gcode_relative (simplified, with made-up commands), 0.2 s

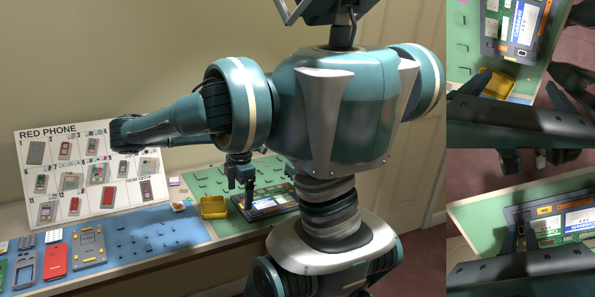R 266 -128 32, 0 1 -100, -1 100 1, 17. L 265 94 81, 0 0 -100, -100 0 0, 110. Base. Camera -518 461 656, 84 -34 -44, -37 -93 0

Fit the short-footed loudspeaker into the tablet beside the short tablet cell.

T1 G91 G1 X0.0 Y0.0 Z-1.2 A0.0 B0.0 C0.0 S0.0
